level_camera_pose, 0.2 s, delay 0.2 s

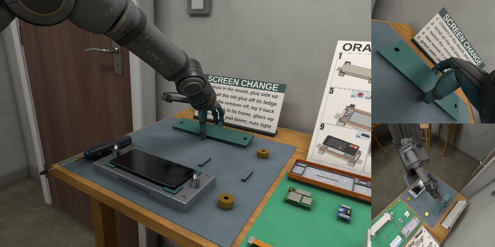R 76 267 687, 10 98 15, 55 -18 82, 67, tips 13 -1 104, 18 79 105, 3 79 105. Base. Camera 286, 1 34 94, 100 -2 0
R519567422510598515555482582067t500500500i500500500m500500500 B500500500

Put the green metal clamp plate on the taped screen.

R519567422510599514555483582056t500507500i500494500m500493500
